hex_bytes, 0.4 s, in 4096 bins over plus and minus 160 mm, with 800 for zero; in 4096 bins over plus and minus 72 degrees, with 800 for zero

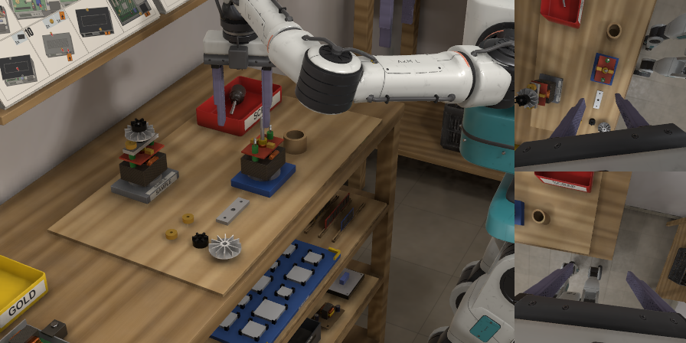R 283 750 1736, 0 100 0, 46 0 89, 128. L -45 772 1393, 0 100 0, 99 0 -14, 72. Base. Camera 955, -1 54 84, 100 3 0

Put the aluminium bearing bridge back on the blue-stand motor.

8008008008008008000005AB71FAE87FF807396429800800800
